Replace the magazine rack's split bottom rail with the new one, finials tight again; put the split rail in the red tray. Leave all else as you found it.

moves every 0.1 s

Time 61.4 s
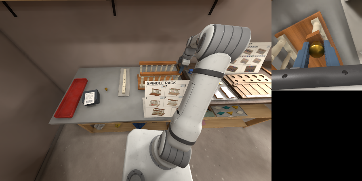C552 R594625398500600501477501403026e562533317

R500499500500445500500
R500499500500445500500
R500499500500444500500
R500499500500444500500
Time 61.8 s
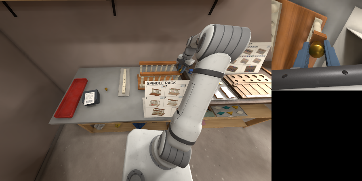C552 R594625398500600500557500418026e562533317

R500499500500445500500
R500500500500445500500
R500500500501445500500
R500499500500444500500
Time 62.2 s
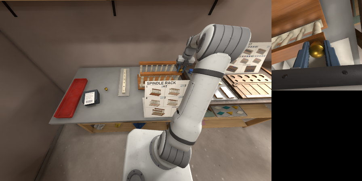C552 R593625398500600501599500487026e562533317

R500499500500444500500
R500499500500445500500
R500499500500445500500
R500500500500444500500
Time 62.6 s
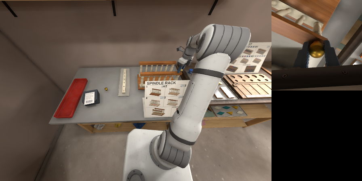C552 R593625398500600500576500565026e562533317

R500500500500444500500
R500499500500445500500
R500499500500445500500
R500499500500444500500
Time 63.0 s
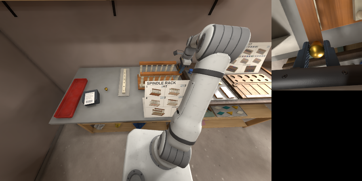C552 R593625398500600500503500600026e562533317

R500499500500444500500
R501500500500445500500
R501500500500445500500
R500500500500448500500
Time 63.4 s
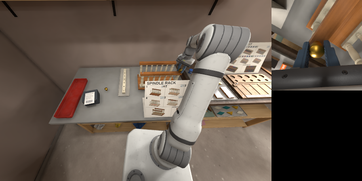C552 R593625398501600500428501570026e562533317

R500500500500468500500
R500500500500489500500
R500500500500498500500
hold
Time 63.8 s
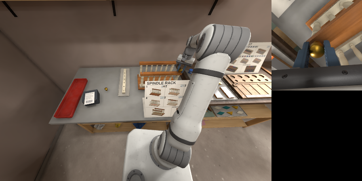C552 R593625398501600500416501555026e562533317

R500500500500504500510
R500500500500523500500
R500500500500544500500
R500500500500554500500
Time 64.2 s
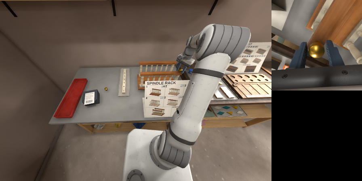C552 R593625398501600500448500586036e562533317

R500499500500555500500
R500499500500555500500
R500500500500555500500
R500500500500556500500
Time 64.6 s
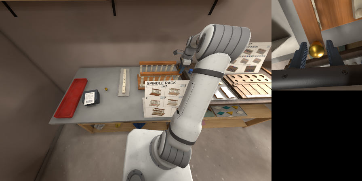C552 R593625398500600500528500596036e562533317

R500500500500556500500
R500500500500555500500
R500500499500555500500
R500499499500555500500
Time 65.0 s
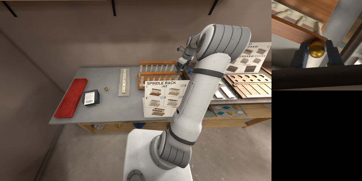C552 R593625398500600500590500543036e562533317

R500499500500555500500
R500500500500556500500
R500500500500556501500
R500500500500555501500
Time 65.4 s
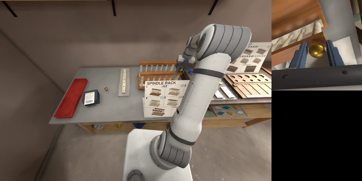C552 R593625398500600501592500462036e562533317

R500500500500555500500
R500500500500555500500
R500499500500555500500
R500499499500556500500
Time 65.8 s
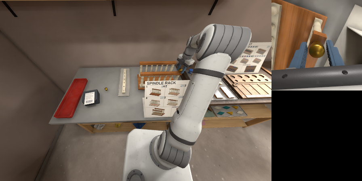C552 R594625398500600501534501406036e562533317

R500500500500556500500
R500500500500555500500
R500500500500555500500
R500500500500555500500
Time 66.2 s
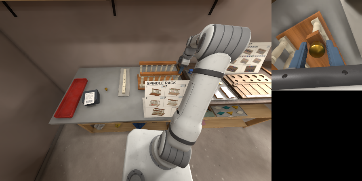C552 R594625398501600501453501412036e562532317

R500500500500556500500
R500500500500556500500
R500499499500555500500
R500499499500555500500
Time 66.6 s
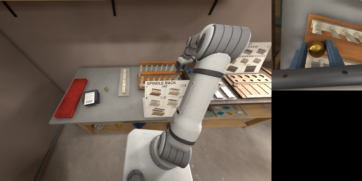C552 R594625398501600500403501476036e562533317

R500500500500548500464
R500500500500509500500
R500500500501467500500
R500499500501448500500
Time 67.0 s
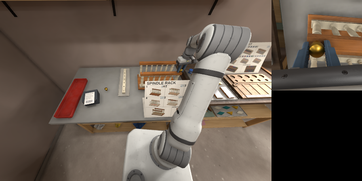C552 R594625398501600501404501471027e562532317

R500499500500445500500
R500499500500445500500
R500499500500445500500
R500499500500445499500
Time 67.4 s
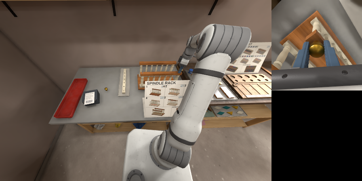C552 R593625398500600501457501410026e562533317

R500499500500444499500
R500499500500444500500
R500499500500445500500
R500499500500445500500
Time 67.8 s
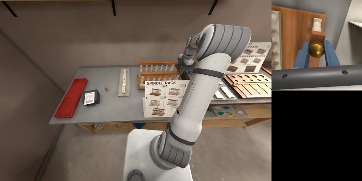C552 R593625398500600501538500408026e562532317

R500499500500444500500
R500499500500444500500
R500499500500445500500
R500499500500445500500
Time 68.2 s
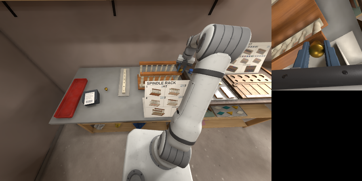C552 R593625398500600500594500466026e562533317

R500499500500444500500
R500499500500444500500
R500499500500445500500
R500499500500445500500
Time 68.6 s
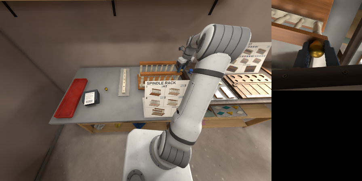C552 R593625398500600500588500547026e562533317

R500499500500444500500
R500499500500444500500
R500499500500445500500
R500499500500445500500
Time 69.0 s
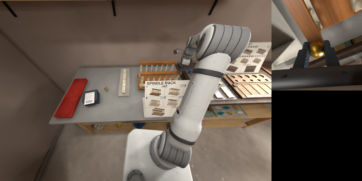C552 R594625398500600500534500594026e562533317

R500499500500444500500
R500499500500444500500
R500499500500445500500
R500499500500445500500
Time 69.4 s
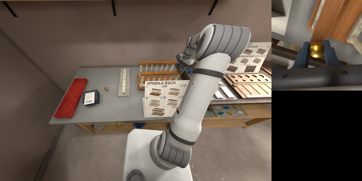C552 R594625398501600500444500583026e562533317

R500499500500448500500
R500499500500468500500
R500499500500489500500
R500499500500498500500
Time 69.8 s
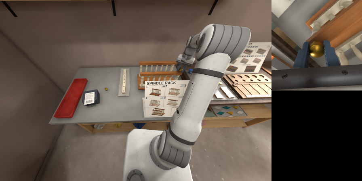C552 R593625398501600500417501555026e562533317

hold
R500499500500504500510
R500499500500523500500
R500500499500544500500
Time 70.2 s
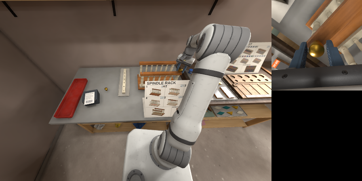C552 R594624398501600500432500573036e562533317

R500500499500554500500
R500500500500555500500
R500500500500555500500
R500500500500555500500
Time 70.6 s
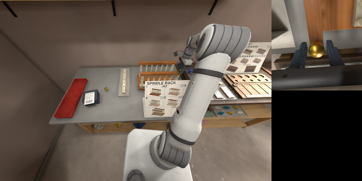C552 R594625398500600500508500600036e562533317

R500500500500556500500
R500500500500556500500
R500500500500555500500
R500500499500555500500
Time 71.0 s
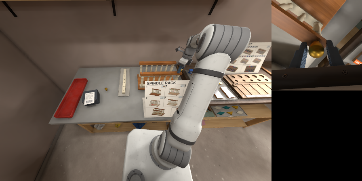C552 R594625398500600500579499561036e562533317

R500499499500555501500
R500499500500555501500
R500500500500556500500
R500500500500556500500
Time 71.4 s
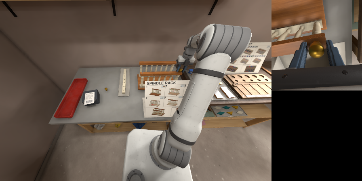C552 R594625398500600501598500482036e562532317

R499500500500555500500
R500500500500555500500
R500500500500555500500
R500500499500555500500
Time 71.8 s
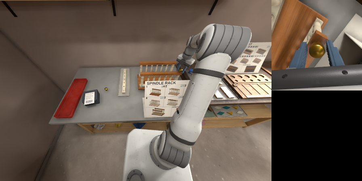C552 R594625398501600501553500415036e562532317

R500499499500556501500
R500499500500556501500
R500500500500555500500
R500500500500555500500
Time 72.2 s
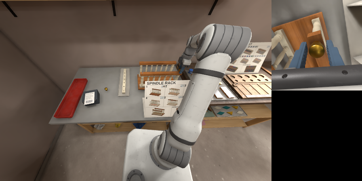C552 R593625398501600501472501404036e562532317

R500500500500555500500
R500500500500556500500
R500500500500556500500
R500499500500555500500
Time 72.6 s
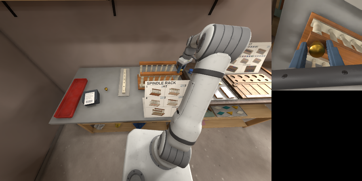C552 R594625398501600500410501456036e562532317

R500499500500555500500
R500500500500548500464
R500500500500509500500
R500500499500467500500
